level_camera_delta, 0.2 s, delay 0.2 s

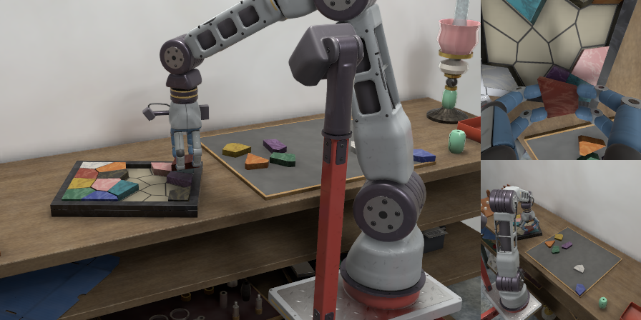R -118 563 1350, 0 100 1, -19 -1 98, 47, tips 18 -33 134, 18 30 130, -18 29 130, -18 -28 130. Camera 620, 0 38 93, 100 -1 0

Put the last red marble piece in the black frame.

R452506426500530501485t500512496i500484493m500483493r500517493
